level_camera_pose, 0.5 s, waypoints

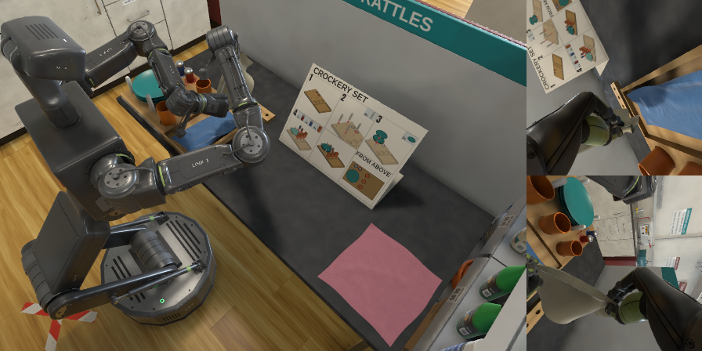R -99 667 939, 47 75 46, -69 0 72, 0, tips 15 35 125, 25 50 126, 6 49 126, -10 43 56, -22 41 51. L -162 826 876, -6 54 84, -95 -29 12, 0, tips 14 -38 126, 25 -49 125, 7 -51 126, -10 -43 56, -22 -42 51. Base. Camera 1753, 0 82 57, 100 0 0
R475667485547575546431500572000t500500500i500500500m500500500r500500500l500500500 L460707469494554584405471512000t500500500i500500500m500500500r500500500l500500500 B500500500

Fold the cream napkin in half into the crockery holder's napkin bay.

R474670488541582540431500572000t501514495i497492497m500493496 L453705467499570572408471526000t502485495i497507497m499506497
